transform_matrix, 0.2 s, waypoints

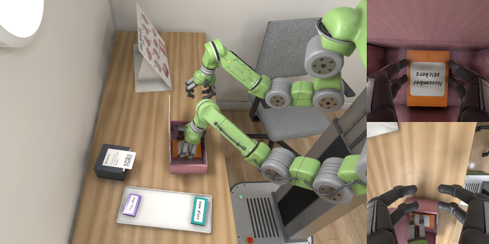R 457 -345 123, 18 0 -98, -98 1 -18, 36, tips 18 -26 131, 18 26 130, -18 26 131, -18 -26 131. L 531 -129 29, 31 0 -95, -2 -100 0, 76, tips 18 46 147, 18 -46 147, -18 -50 147, -18 50 146. Base. Camera 611 474 976, -7 -61 -79, -100 6 5
right matrix: -0.013 -0.984 0.175 0.457 -1.000 0.013 -0.002 -0.345 0.000 -0.175 -0.985 0.123; gripper: 0.036; thumb: 0.018 -0.026 0.131; index: 0.018 0.026 0.130; middle: -0.018 0.026 0.131; ring: -0.018 -0.026 0.131
left matrix: 0.951 -0.017 0.309 0.531 -0.017 -1.000 -0.004 -0.129 0.309 -0.002 -0.951 0.029; gripper: 0.076; thumb: 0.018 0.046 0.147; index: 0.018 -0.046 0.147; middle: -0.018 -0.050 0.147; ring: -0.018 0.050 0.146
base: 0.000 0.000 0.000

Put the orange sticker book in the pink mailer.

right matrix: -0.013 -0.984 0.176 0.457 -1.000 0.013 -0.003 -0.344 0.000 -0.176 -0.984 0.123; middle: -0.018 0.025 0.131; ring: -0.018 -0.027 0.131
left matrix: 0.950 -0.019 0.311 0.531 -0.018 -1.000 -0.007 -0.129 0.311 0.001 -0.951 0.024; gripper: 0.079; thumb: 0.018 0.050 0.147; index: 0.018 -0.050 0.147; middle: -0.018 -0.023 0.144; ring: -0.018 0.025 0.144
